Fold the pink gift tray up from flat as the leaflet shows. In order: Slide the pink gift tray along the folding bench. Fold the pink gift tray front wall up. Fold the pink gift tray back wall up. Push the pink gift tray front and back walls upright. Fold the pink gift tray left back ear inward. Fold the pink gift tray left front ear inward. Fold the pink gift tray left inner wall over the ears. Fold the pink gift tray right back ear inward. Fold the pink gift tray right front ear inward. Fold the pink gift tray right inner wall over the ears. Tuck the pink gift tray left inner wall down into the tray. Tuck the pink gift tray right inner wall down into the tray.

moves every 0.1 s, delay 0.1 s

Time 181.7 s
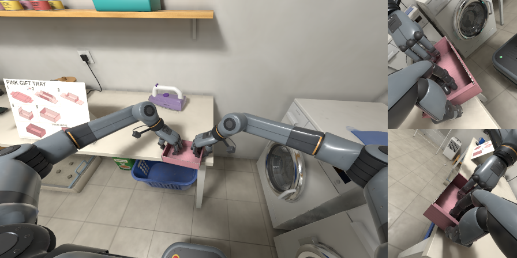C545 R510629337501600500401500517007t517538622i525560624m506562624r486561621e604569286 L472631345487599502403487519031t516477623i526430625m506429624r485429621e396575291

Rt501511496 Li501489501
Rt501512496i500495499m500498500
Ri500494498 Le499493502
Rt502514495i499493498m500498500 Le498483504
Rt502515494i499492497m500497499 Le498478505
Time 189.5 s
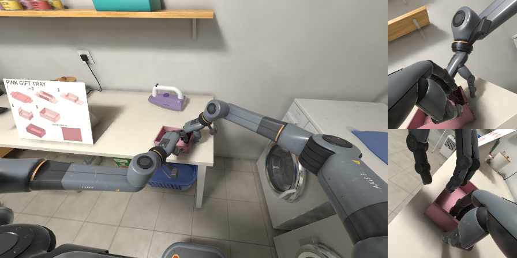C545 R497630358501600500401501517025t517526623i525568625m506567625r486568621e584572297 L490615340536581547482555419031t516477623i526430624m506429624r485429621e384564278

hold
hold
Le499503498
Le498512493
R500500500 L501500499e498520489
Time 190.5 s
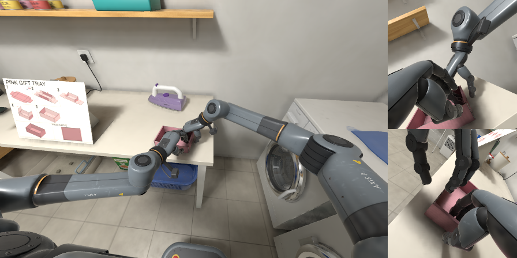C545 R497629358501600500401500517025t517526623i525568625m506567625r486568621e584572297 L490614340536581547482555418031t516477623i526430624m506429624r485429621e383575270

Le504528482
Le506529481
R500497500t500497500i500503500m500504500r500503500 L496499500501501501500t500505500i500495500m500496500r500496500e503521479
R501485500t500491500i501508500m500509500r499508500 L478491503505507503500t500510500i501490500m500491500r499490500e487487474
R502473499500501501500t500486500i501513500m500514500r499512500 L461483505510514506500t500510500i501490500m500491500r499490500
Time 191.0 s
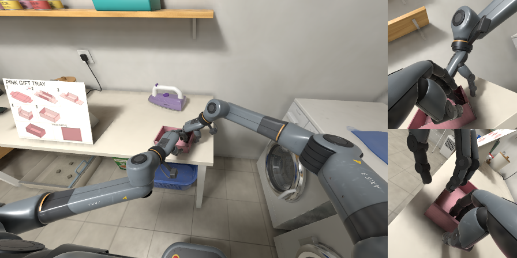C545 R497628358501600500401501517028t517525623i526569625m506569625r485570621e584572297 L488614340536581547480556420035t516479623i526427624m506427624r485427621e385589260

R502470499501502502500r499511500 L455482506511517507500
R503474497502504505500m500506500 L456485507510518507500
R508478497505507511500 L456489510508519505500
R512480495508511516500 L455492512505518501500
R515481492509513518500 L454493517503518499500
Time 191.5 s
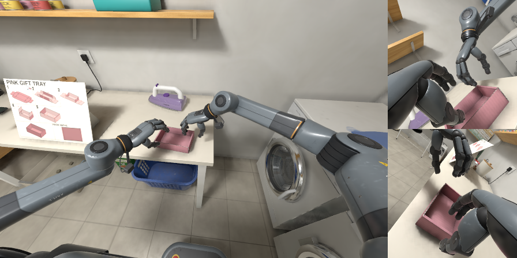C545 R500614357489599506404488525053t517512623i527581625m506581625r484582621e592568294 L465606345543576548450565442051t516487623i527419624m506419624r484419621e377577241

R518482489508513518500 L455492521502519498500
R521484487508512518500 L456493526501519497500
R523486486509512518500 L458494530501518496500
R526488484509513518500 L459496533502518497500
R528490482508513519500 L463497531502517498500
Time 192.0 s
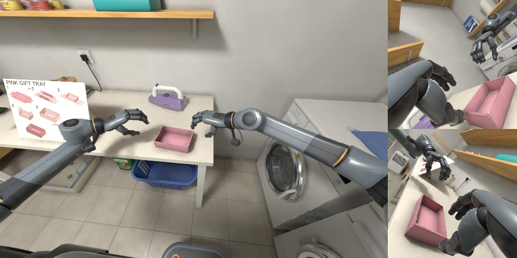C545 R509604351461588528423452542053t517512623i527581625m506581625r484582621e612574275 L441602357561572533437569465051t516487623i527419624m506419624r484419621e381586247

R529493479508512519500 L478497518501510499500
R529496481508511517500
R519498488505507510500
R507501496 L501500499
hold
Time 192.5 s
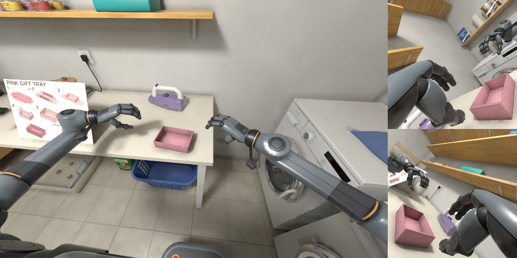C545 R521600344446571546447429546054t517512623i527581625m506581625r484582621e619590248 L433601363566571527434571474051t516487623i527419624m506419624r484419621e383585262

hold
hold
hold
R501499499 L501498499
R501499499 L501499499
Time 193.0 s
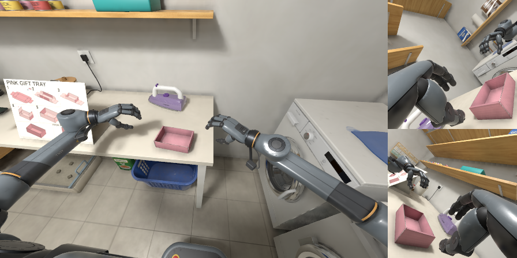C545 R521601344446571546446429546054t517512623i527581625m506581625r484582621e619591247 L433601363565571527434571474051t516487623i527419624m506419624r484419621e383585261

L500499499
hold
R500500500
hold
hold
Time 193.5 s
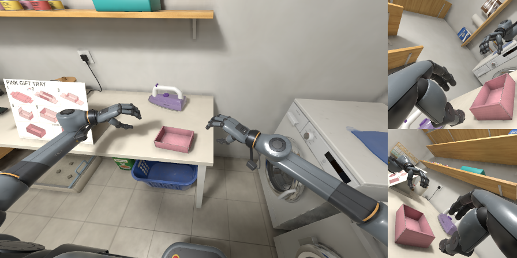C545 R522600343446571546446430547054t517512623i527581625m506581625r484582621e619591247 L433601363565571527434571474051t516487623i527419624m506419624r484419621e383585261

hold
hold
hold
hold
hold
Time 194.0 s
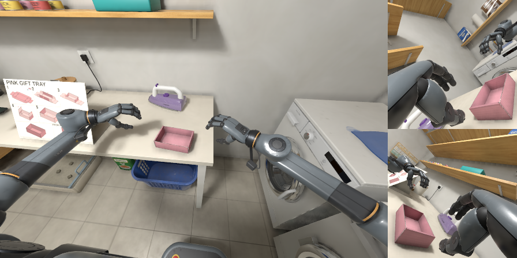C545 R522600343446571546446430547054t517512623i527581625m506581625r484582621e619591247 L433601363565571527434571474051t516487623i527419624m506419624r484419621e383585261

done
